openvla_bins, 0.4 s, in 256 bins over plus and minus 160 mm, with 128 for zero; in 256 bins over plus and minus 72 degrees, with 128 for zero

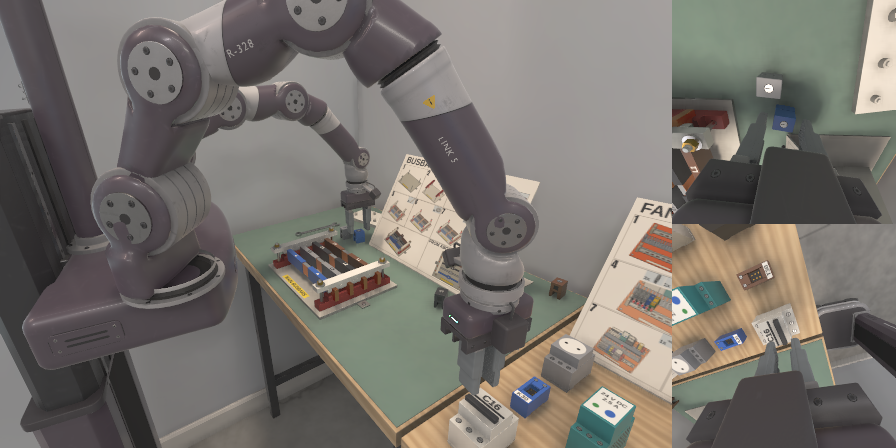R 187 199 474, 6 92 39, -93 19 -31, 21. L 72 10 1154, 6 92 38, 92 -20 33, 46. Base. Camera 1361, -6 -92 -38

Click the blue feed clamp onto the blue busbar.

128 128 128 128 128 128 57 128 140 133 128 128 128 126 128 128 128
